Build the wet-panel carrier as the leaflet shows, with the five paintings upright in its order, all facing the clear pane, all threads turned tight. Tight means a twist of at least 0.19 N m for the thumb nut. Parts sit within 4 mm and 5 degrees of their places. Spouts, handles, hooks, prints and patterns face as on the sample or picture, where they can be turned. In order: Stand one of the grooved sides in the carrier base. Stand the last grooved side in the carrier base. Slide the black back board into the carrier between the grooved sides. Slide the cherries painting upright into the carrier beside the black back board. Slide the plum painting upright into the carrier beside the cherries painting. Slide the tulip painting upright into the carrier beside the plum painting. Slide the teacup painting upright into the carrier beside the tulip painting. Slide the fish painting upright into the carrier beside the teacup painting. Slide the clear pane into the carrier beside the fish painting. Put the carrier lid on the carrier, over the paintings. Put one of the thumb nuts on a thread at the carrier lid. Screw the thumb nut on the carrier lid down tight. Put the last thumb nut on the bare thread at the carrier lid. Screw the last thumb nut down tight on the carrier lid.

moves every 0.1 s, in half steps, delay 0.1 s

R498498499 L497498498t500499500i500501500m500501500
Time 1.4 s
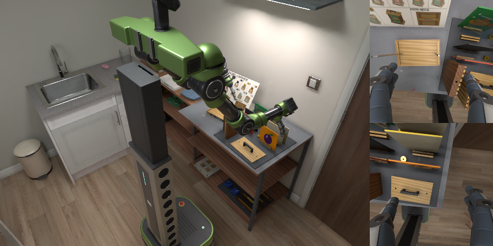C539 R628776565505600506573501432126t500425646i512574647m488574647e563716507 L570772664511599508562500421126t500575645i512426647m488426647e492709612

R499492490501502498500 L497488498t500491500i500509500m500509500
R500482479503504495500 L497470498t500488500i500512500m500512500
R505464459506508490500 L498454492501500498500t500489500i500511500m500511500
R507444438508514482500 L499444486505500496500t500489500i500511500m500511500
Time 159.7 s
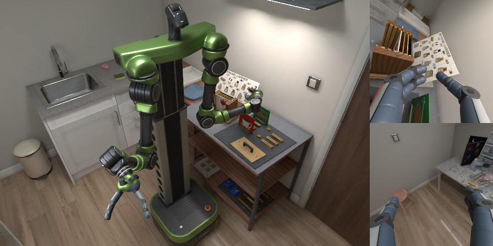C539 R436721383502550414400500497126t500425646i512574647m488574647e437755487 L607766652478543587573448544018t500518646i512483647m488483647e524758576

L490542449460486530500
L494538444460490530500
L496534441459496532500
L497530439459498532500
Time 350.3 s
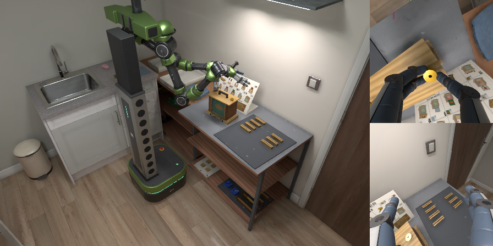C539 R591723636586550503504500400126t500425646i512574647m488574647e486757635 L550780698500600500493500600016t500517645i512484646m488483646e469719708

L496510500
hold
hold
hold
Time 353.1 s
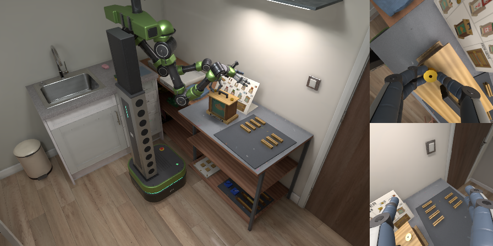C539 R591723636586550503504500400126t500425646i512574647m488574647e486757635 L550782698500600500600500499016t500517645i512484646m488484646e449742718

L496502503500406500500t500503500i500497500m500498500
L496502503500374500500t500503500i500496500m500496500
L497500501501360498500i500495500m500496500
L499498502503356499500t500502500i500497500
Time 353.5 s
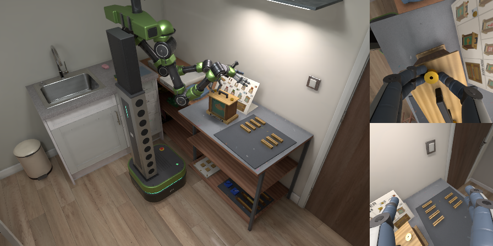C539 R591723636586550503504500400126t500425646i512574647m488574647e486757635 L550783698499600499592501538023t500522645i512482646m488482646e451740716

L499496502503354499500m500499500
L499496502503354499500
L496496503503360499500
L496496503503398499500
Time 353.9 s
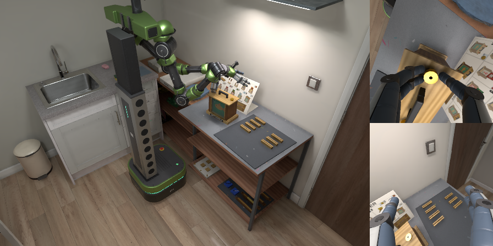C539 R591723636586550503504500400126t500425646i512574647m488574647e486757635 L550783698500600499537501593027t500523645i512479646m488479646e461729710

hold
Li500499500m500499500
hold
L496496500500498500500i500498501m500498501
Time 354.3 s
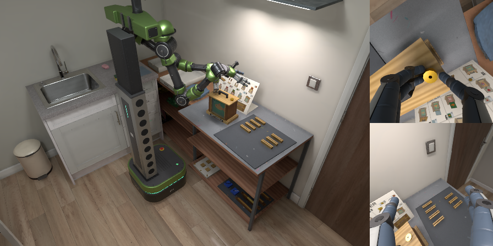C539 R591723636586550503504500400126t500425646i512574647m488574647e486757635 L550783699500600500493500600027t500523645i512479646m488479646e468720708

Lt500501500
L497498501
hold
hold
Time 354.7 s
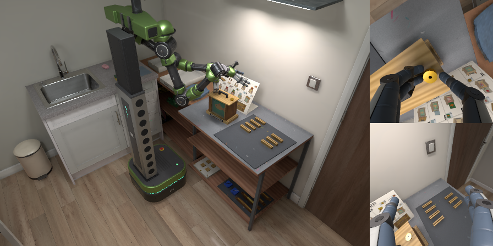C539 R591723636586550503504500400126t500425646i512574647m488574647e486757635 L550783699500600500492500600030t500524645i512477647m488477647e469719708

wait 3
L496498500500502500500t500495500i500505500m500505500
L496496500500504500500
L496496500500508500500t500495500i500505500m500506500
L497496501500518500500t500495500i500505500m500506500
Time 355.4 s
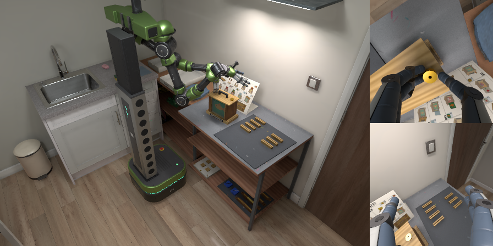C539 R591723636586550503504500400126t500425646i512574647m488574647e486757635 L550783699500600500493500600024t500521645i512480647m488480647e469720708

L497498501498552499500t500495500i500505500m500501500
L497498501498592499500t500499499i500501499m500502499
L496500500498624499500t500493497i500506497m500507497
L497498501501638498500t500486493i500511495m500513495
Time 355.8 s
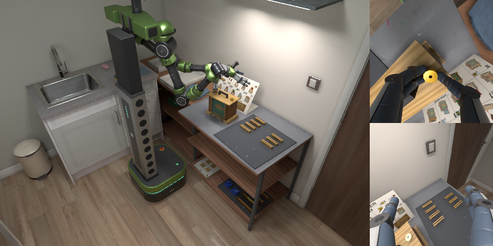C539 R591723636586550503504500400126t500425646i512574647m488574647e486757635 L550783698499600499525501597019t500519646i512483647m488482647e462729710

L497498501501644498500t500480491i500515494m500516494
L497496501502644497500t500481492i500513495
L496496500499646497500
L496496500500638496500m500514495
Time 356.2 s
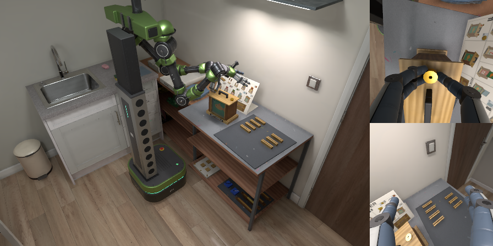C539 R591723636586550503504500400126t500425646i512574647m488574647e486757635 L550783698498600500586502550016t500517644i512485646m488484646e452739715

L497496501500600496500
L497496501500556496500
hold
hold
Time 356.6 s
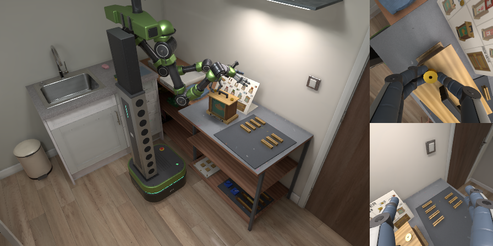C539 R591723636586550503504500400126t500425646i512574647m488574647e486757635 L550783698500600501600500501016t500517644i512485646m488484646e449742718

hold
Lt500487495i500508497m500510496
Lt500494498i500504499m500505498
L497496501500496500500t500499500i500501500m500501500
L496496503499470502500t500501500i500499500m500499500
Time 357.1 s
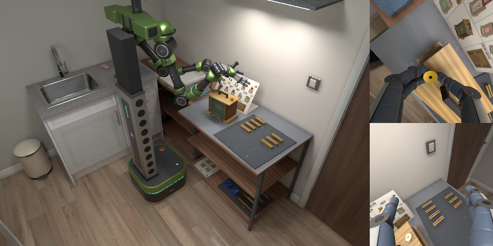C539 R591723636586550503504500400126t500425646i512574647m488574647e486757635 L550783698500600500600500499018t500518645i512484646m488483647e449742718

L495498502499426502500t500502500i500498500m500498500
L495498502500388500500t500503500i500496500m500497500
L496498500501366498500t500503500i500496500m500497500
L497498501501358498500
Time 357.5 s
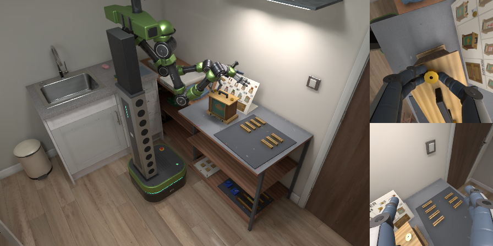C539 R591723636586550503504500400126t500425646i512574647m488574647e486757635 L550783698499600499588501547025t500522645i512480646m488480647e452739715

L499496502501354498500t500501499
L499496502503354499500i500498500m500498500
L499496502503354499500t500501500
L496496503503378499500i500498500
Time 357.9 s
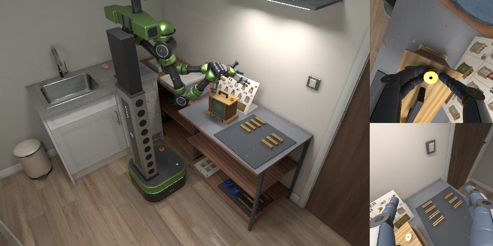C539 R591723636586550503504500400126t500425646i512574647m488574647e486757635 L550783698500600499527501596028t500523644i512478646m488478647e463728709

L496494503503420499500t500501501
hold
L495496502
hold
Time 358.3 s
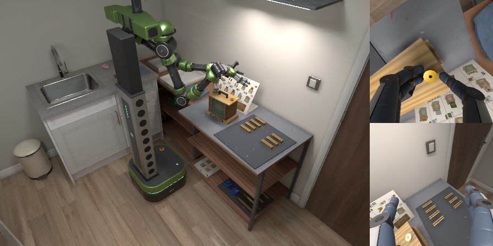C539 R591723636586550503504500400126t500425646i512574647m488574647e486757635 L550783699500600500493500600030t500524645i512477646m488477647e468720708

hold
Lt500496500i500504500m500505500
L498498499500504500500t500495500m500506500
L497498501500508500500t500495500i500504500m500506500
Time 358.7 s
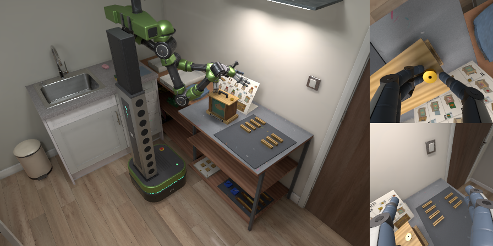C539 R591723636586550503504500400126t500425646i512574647m488574647e486757635 L550783699500600500493500600024t500521645i512480646m488480647e468720708

L497498501500518500500t500495500i500504500m500506499
L497498501500552500500t500495500i500504500m500503499
L497500501500592500500t500500499i500504500m500501499
L496500500500624500500t500496498i500502499m500504498
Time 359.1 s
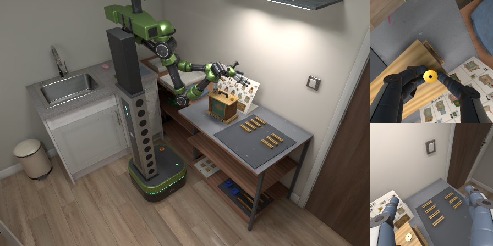C539 R591723636586550503504500400126t500425646i512574647m488574647e486757635 L550783698499600500517501599019t500519646i512482647m488483647e465725709

L497498501501638498500t500488496i500507498m500510497
L497498501499644497500t500481492i500512495m500514495
L497498501499644497500t500480491i500513495m500515494
L496498500499646497500
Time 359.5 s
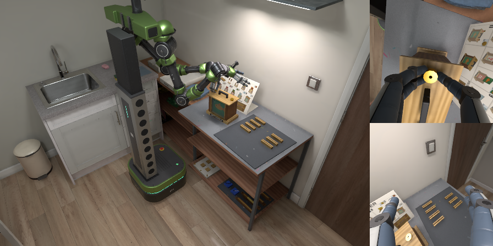C539 R591723636586550503504500400126t500425646i512574647m488574647e486757635 L550783698499600499581502559016t500517645i512484646m488484646e454737713

L496496500500638496500t500482492
L496496500500600496500
L497496501500556496500
hold
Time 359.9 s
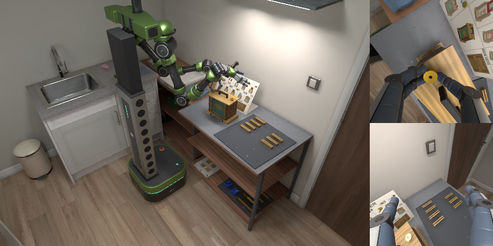C539 R591723636586550503504500400126t500425646i512574647m488574647e486757635 L550783698500600501600500501016t500517645i512484646m488484646e449742718

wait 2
Lt500484494i500510497m500513496
Lt500492497i500505498m500506498
L496496503500496500500t500500499i500501500m500501500
L495496502499470502500t500501500i500499500m500499500
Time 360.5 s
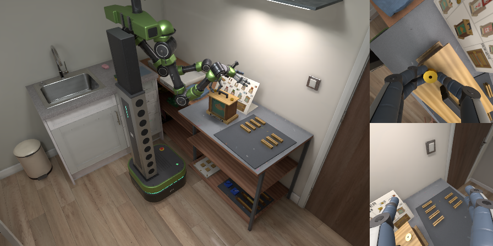C539 R591723636586550503504500400126t500425646i512574647m488574647e486757635 L550783698500600500600500499017t500518645i512484646m488484647e449742718

L495498502499426502500t500502500i500498500m500498500
L496498503500388500500t500503500i500496500m500496500
L497498501500366500500t500503500i500496500
L497498501501358498500
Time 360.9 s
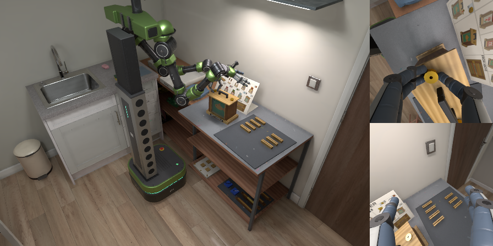C539 R591723636586550503504500400126t500425646i512574647m488574647e486757635 L550783698499600499593501538024t500522645i512481646m488481647e452739715

L497496501501354498500i500498500m500498500
L497496501503354499500t500501500i500498500m500498500
L499496502503354499500i500498500
L497496501503378499500
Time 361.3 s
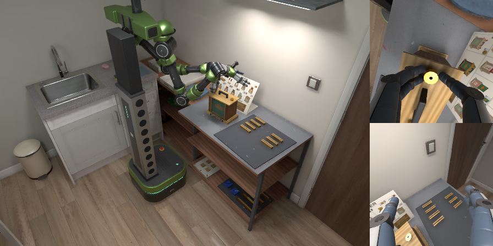C539 R591723636586550503504500400126t500425646i512574647m488574647e486757635 L550783698499600498537502593028t500523645i512478646m488478647e463728709

L496494503503420499500t500501500
hold
hold
L495498502
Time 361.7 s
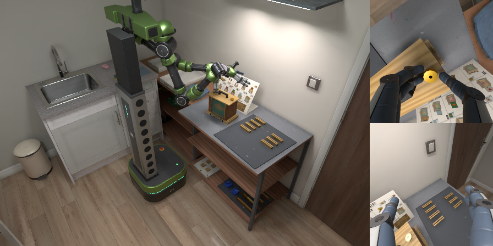C539 R591723636586550503504500400126t500425646i512574647m488574647e486757635 L550783698500600500493500600030t500524645i512477646m488477647e468720708

hold
Lt500497500i500503500m500505499
L497498501500502500500t500496500i500504500m500506499
Lt500496500i500504500m500505500
